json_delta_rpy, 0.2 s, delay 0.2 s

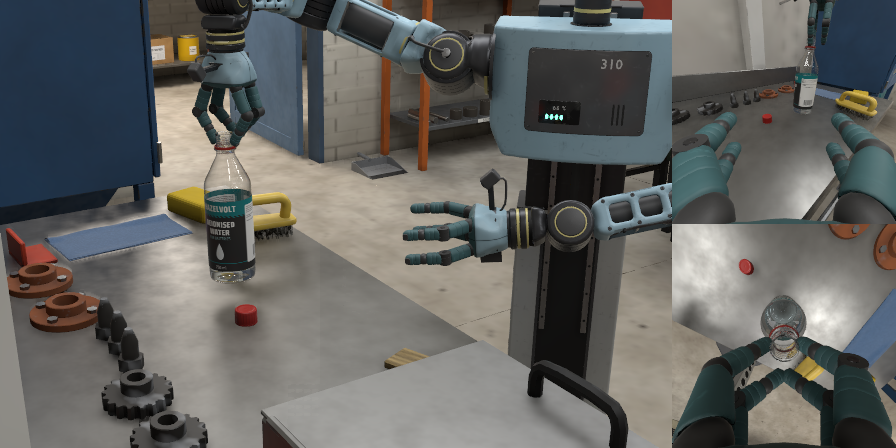R 345 -550 1131, 1 2 -100, -24 -97 -2, 22, tips 18 -19 130, 19 20 131, -19 5 126, -19 -6 126. L 422 -236 1018, 7 -99 -11, -100 -7 1, 98, tips 19 57 131, 19 -57 131, -19 -57 131, -19 57 131. Camera 1670 -53 1497, -91 -22 -35, -24 97 0

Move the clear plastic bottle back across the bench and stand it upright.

{"right": {"position": {"x": -11.1, "y": -40.6, "z": -0.3}, "rotation": {"roll": -0.3, "pitch": -0.3, "yaw": 0.5}, "grip": 0.06}}
